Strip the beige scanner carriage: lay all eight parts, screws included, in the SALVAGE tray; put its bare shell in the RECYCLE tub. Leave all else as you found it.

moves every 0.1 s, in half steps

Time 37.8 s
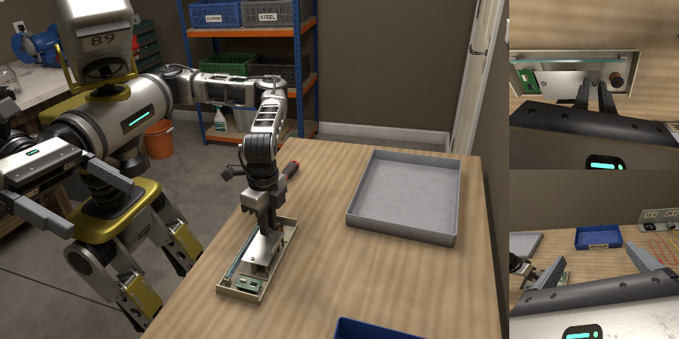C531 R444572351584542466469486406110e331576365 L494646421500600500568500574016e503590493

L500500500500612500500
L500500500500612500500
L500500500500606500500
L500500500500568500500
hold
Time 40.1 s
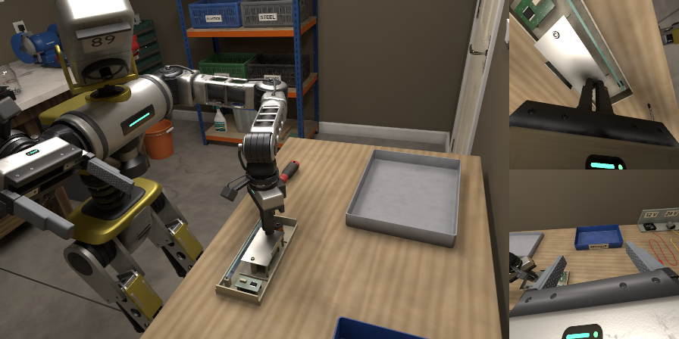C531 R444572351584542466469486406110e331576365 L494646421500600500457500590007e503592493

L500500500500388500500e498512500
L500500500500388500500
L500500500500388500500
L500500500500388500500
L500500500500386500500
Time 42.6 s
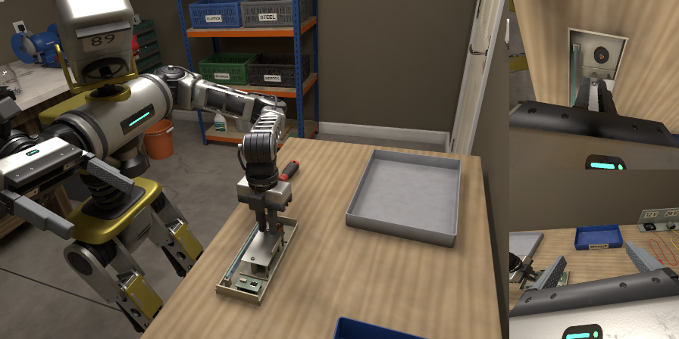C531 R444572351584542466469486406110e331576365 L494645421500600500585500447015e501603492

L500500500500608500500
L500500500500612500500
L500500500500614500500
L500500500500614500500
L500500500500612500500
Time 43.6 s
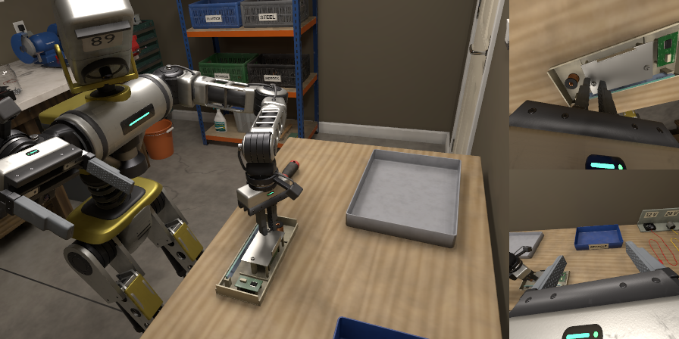C531 R444572351584542466469486406110e331576365 L494646421500600500413500451015e502596493

L500500500500612500500
L500498500500614500500
L500500500500614500500
L500500500500612500500
L502500500500612500500
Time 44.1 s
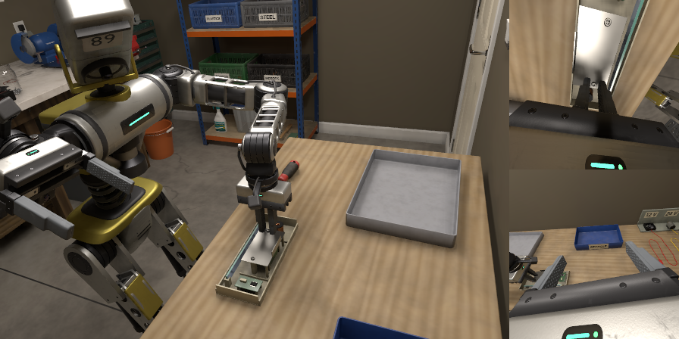C531 R444572351584542466469486406110e331576365 L494646421500600500414500551015e503593493

L500500500500612500500
L500500500500612500500
L500500500500612500500
L500500500500612500500
L500500500500614500500
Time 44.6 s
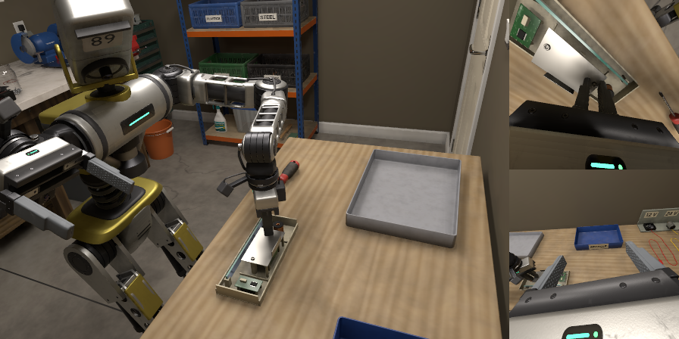C531 R444572351584542466469486406110e331576365 L494646421500600500501500600015e503591493

L500500500500614500500
L500500500500612500500
L500500502502612500500
L500500500502612500500
L500500500500612500500
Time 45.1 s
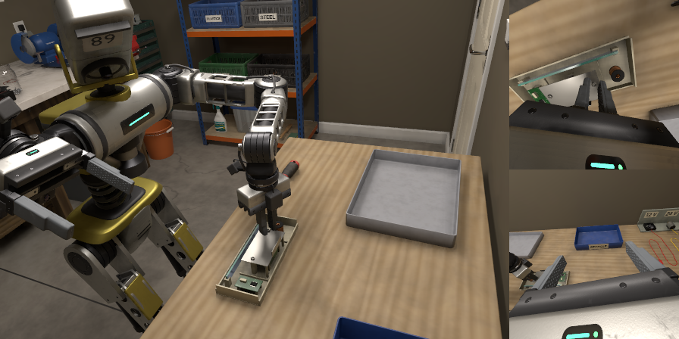C531 R444572351584542466469486406110e331576365 L494646421500600500587500549015e503589493

L500500500500606500500
L500500500500566500500
L500500500500524500500
L500500500
L500500500500500500484
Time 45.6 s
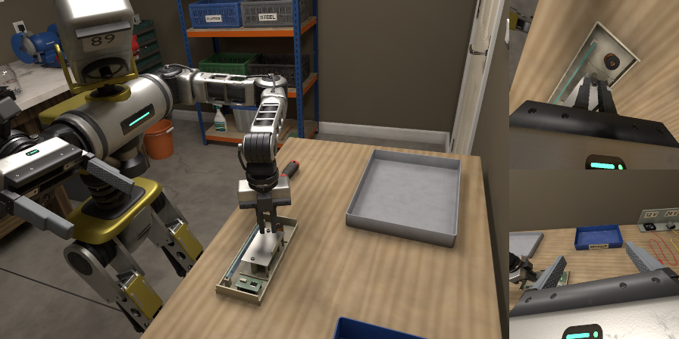C531 R444572351584542466469486406110e331576365 L494646421500600500600500501015e503589493

hold
hold
hold
hold
hold
L500500500500454500500
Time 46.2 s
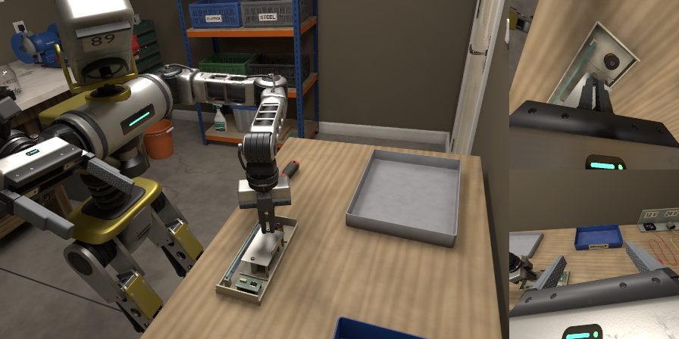C531 R444572351584542466469486406110e331576365 L494646421500600500600500504007e503589493

L500500500500408500500
L500500500500388500500
L500500500500388500500
L500500500500388500500e498514498
L500500500500388500500
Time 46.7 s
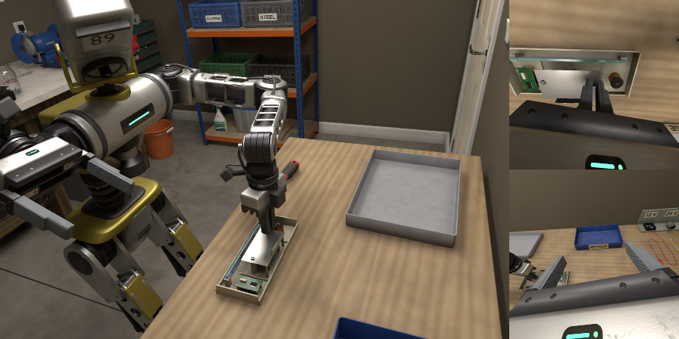C531 R444572351584542466469486406110e331576365 L494645421500600500548500588007e503591493

L500500500500386500500
L500500500500386500500
L500500500500388500500
L500500500500388500500
L500500500500388500500
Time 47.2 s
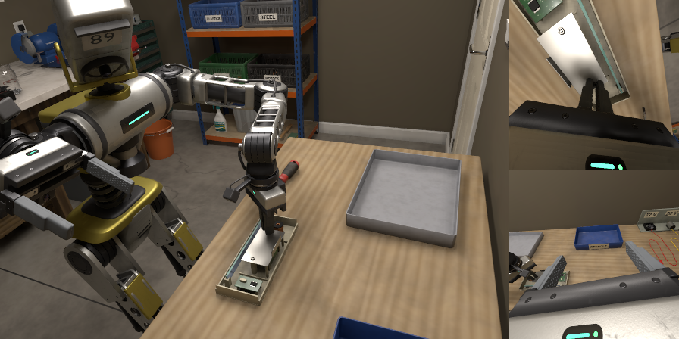C531 R444572351584542466469486406110e331575366 L494645421500600500448500586007e503593493

L500500500500388500500
L500500500500388500500
L500500500500386500500
L500500500500386500500
L500500500500388500500
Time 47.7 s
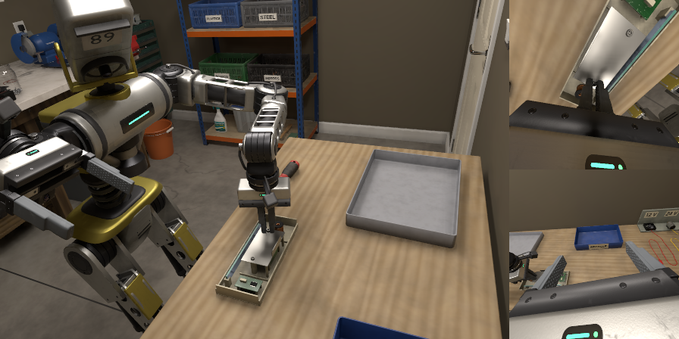C531 R444572351584542466469486406110e331575366 L494645421500600500400500498007e502595493

L500500500500388500500
L500500500500388500500
L500500500500388500500
L500500500500388500500
L500500500502386500500
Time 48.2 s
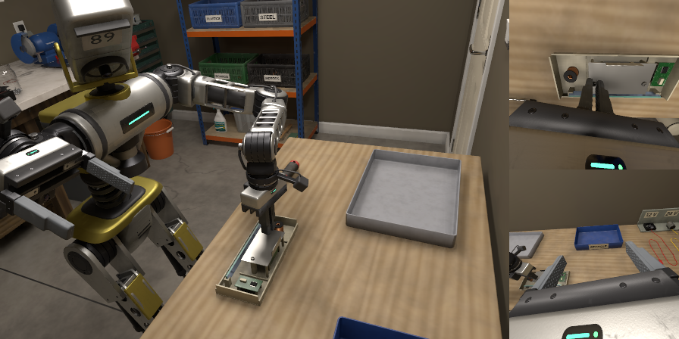C531 R444572351584542466469486406110e331575366 L494645421500600500451500413007e502597493

L500500500502386500500
L500500500500388500500
L500500500500388500500
L500500500500388500500
L500500500500388500500
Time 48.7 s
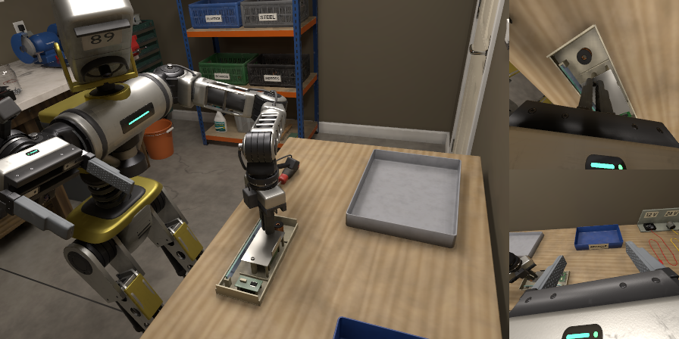C531 R444572351584542466469486406110e331575366 L494645421500600500551500414007e501600492

L500500500500388500500
L500500500500394500510
L500500500500432500509
hold
hold
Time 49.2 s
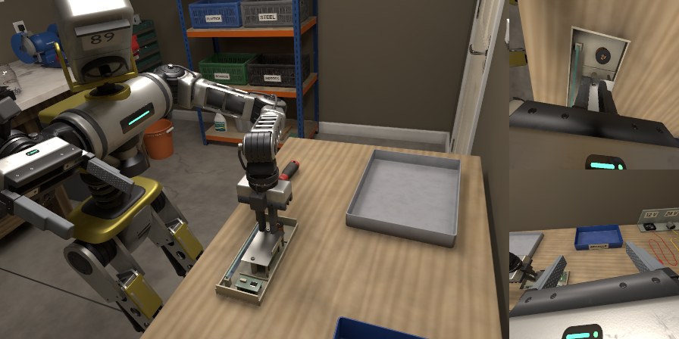C531 R444572351584542466469486406110e331575366 L494645421500600500591500459016e500603492

L500500500500508500500
L500500500500546500500
L500500500500588500500
L500500500500610500500
L500500500500612500500
